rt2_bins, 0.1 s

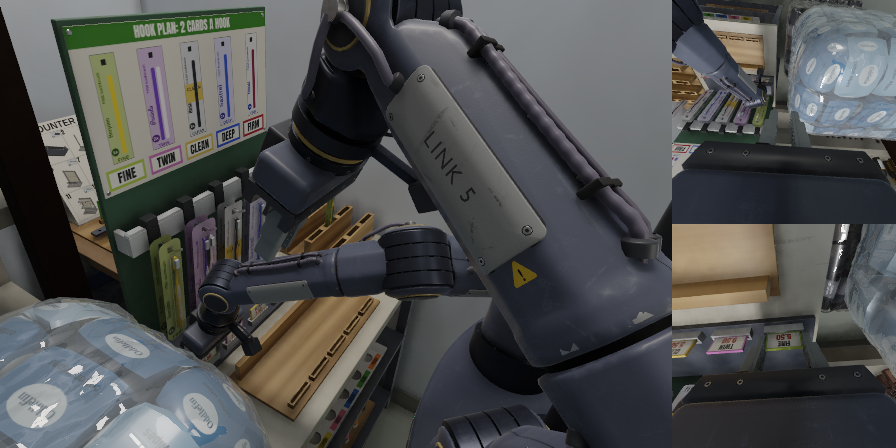R 580 145 47, 31 0 -95, -1 100 -1, 49. L 327 251 485, 40 0 -92, 0 100 0, 17. Base. Camera 124 518 721, 39 -75 -54, -86 -50 8

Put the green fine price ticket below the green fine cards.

0 128 128 128 128 128 128 113 128 128 128 128 128 128 216 128 128 128
